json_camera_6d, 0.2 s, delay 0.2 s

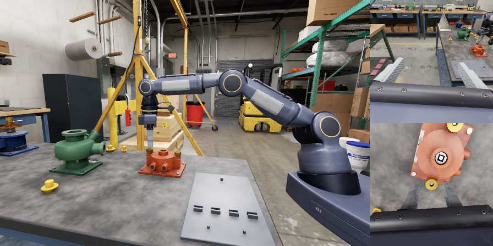R -143 81 719, -2 99 16, 22 16 -96, 46. L 410 -57 51, -95 19 24, 23 -8 97, 110. Base. Camera 1145, 2 -99 -17
{"right": {"position": [-0.143, 0.081, 0.719], "rotation": [0.976, -0.018, 0.218, 0.218, 0.164, -0.962], "gripper": 0.046}, "left": {"position": [0.410, -0.057, 0.051], "rotation": [-0.200, -0.979, -0.038, 0.232, -0.085, 0.969], "gripper": 0.110}, "base": [0.000, 0.000, 0.000]}

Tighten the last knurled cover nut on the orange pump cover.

{"right": {"position": [-0.091, 0.025, 0.701], "rotation": [0.976, -0.020, 0.219, 0.219, 0.164, -0.962], "gripper": 0.070}, "left": {"position": [0.410, -0.057, 0.051], "rotation": [-0.199, -0.979, -0.038, 0.232, -0.085, 0.969], "gripper": 0.110}, "base": [0.000, 0.000, 0.000]}
